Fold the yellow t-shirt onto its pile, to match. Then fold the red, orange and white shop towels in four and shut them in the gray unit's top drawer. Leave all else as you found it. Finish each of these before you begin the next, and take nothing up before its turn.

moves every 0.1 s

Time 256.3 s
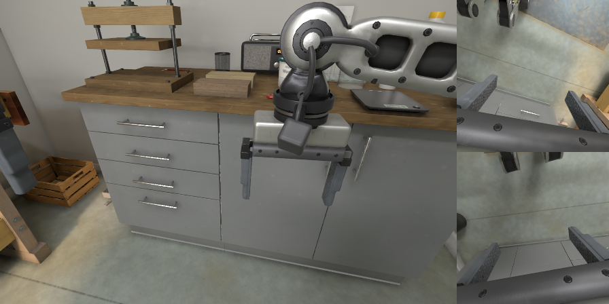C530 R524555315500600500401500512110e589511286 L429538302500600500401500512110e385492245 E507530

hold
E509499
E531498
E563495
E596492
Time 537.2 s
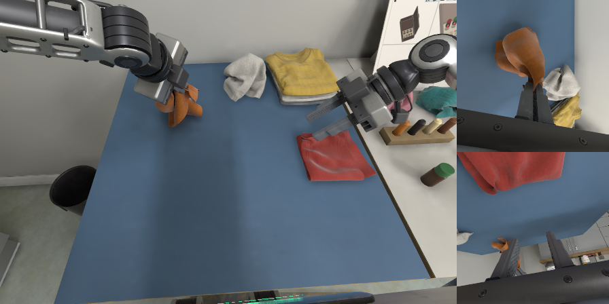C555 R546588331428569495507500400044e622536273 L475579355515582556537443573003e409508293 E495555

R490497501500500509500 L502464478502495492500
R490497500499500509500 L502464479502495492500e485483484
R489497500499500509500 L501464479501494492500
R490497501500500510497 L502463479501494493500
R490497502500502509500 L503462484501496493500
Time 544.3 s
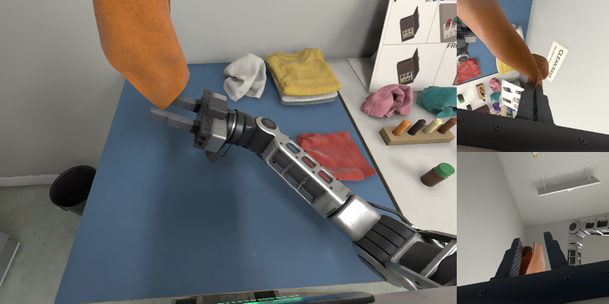C555 R468564325409459500500500400035e566591270 L480493335532566568495429571003e400479269 E495555

hold
R501500500500500500488
hold
hold
hold
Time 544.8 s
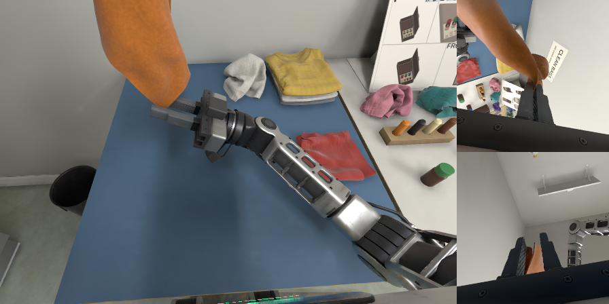C555 R468564325409460500500500400023e566591270 L480493335532566568495429571003e400479269 E495555

R500500500500500500488
hold
R500500500500500500488
hold
hold
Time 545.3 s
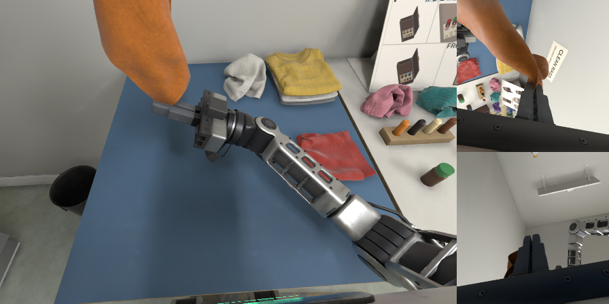C555 R468564325409460500500500400002e566591270 L480493335532566568495429571003e400479269 E495555

hold
hold
hold
hold
R503494501500500494500 L489507499498502498500
R507489502501500488500 L479514499496503496500
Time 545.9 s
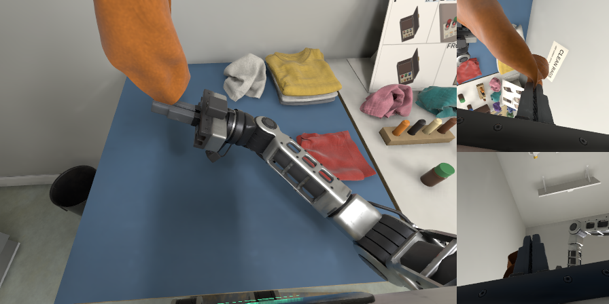C555 R469564325407462500500500400002e567591271 L479494335534566567495430571003e398481268 E495555

R510487502501499484500 L473518498495504494500
R510487502500499484500 L473518498495504495500
R511486502500499485500 L474518498495504495500
R510486502500499485500e532465527 L474518498495504495500e481521486
R511487502500499485500e530460527 L474518498495504495500
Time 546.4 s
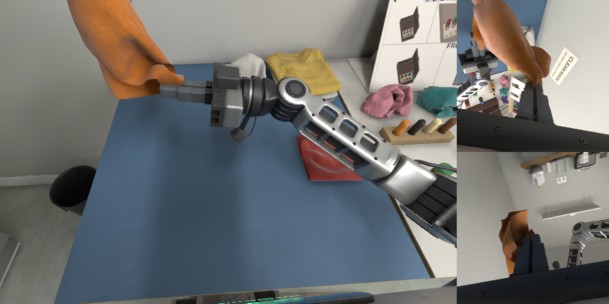C555 R474556326401490499501500400002e586577284 L465503334545568558494437578003e386494263 E495555

R511486502501499485500 L475518498495503496500
R511483502502499485500 L480520498494503495500
R510481502504500486500 L486522498494504494500
R510480502505500486500 L489523498494504493500
R510479502505500486500 L490524498494503493500
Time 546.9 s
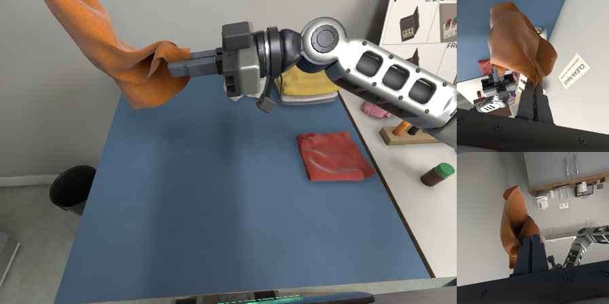C555 R480547327401517499502505400002e596555295 L455514333556568548494446584003e379504257 E495555

R510478502505500486500 L490524498494503493500
R510479502505500486500 L490523498494504493500
R510479502505499486500 L489523498493504493500
R511479502506499486500 L489523498493504493500
R511479503506500486500 L489523498494503493500
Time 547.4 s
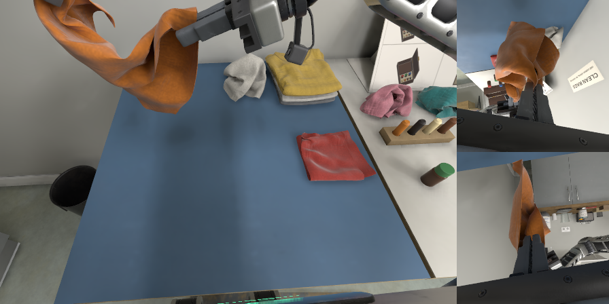C555 R486536328409542501505514401002e598537301 L449527331567565536493457590003e376513253 E495555

R511479503505500487500e498468506 L491523498494503493500
R510478502505501487500 L497525499494503492500e498509497
R510478502506503486500 L504528499494503492500e499506499
R510479502507504486500 L507530499494502492500
R510479502507504486500 L507530499493502492500
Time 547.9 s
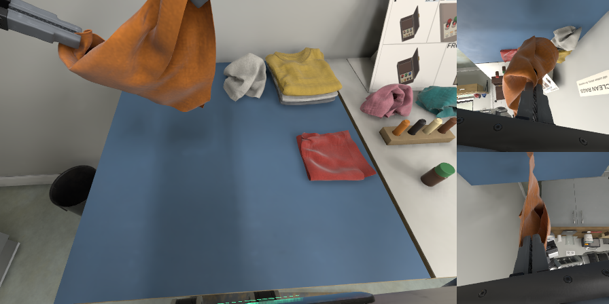C555 R491524329423563510506523403002e596519303 L449541331578558525493469595003e375518252 E495555

R510478503507504486500 L507529499493502491500
R509478503507504486500 L508529499494502492500
R510478503507504487500 L508529499494502492500
R510478502507503487500 L508528499494502492500
R508483502505503490500 L510525500494502493500
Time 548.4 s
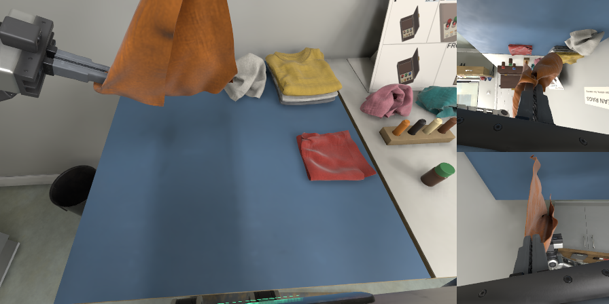C555 R497513331442578524506533406002e591504304 L453556330587547516493481598003e376524256 E495555

R504488501504502493500 L512523501495501495500
R503491500503502495500 L514522501495501496500
R503491500503502495500 L513520501496500496515
R502493500 L507514500498500497500
L502507500499500499517e501510500
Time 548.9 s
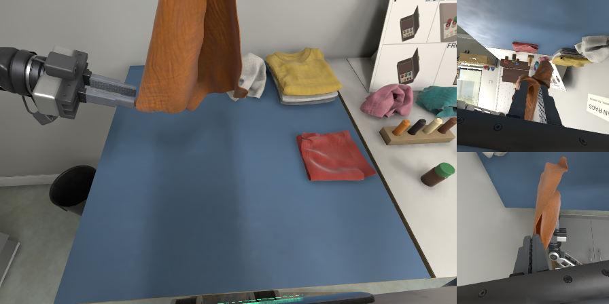C555 R498508331451582530507538408002e587498303 L459567331591540511493489599018e378530261 E495555

L499502500
L497503500
L490503498499498497500e497507491
L482503495498496493500e495511484
L478504494497495492500e494511480
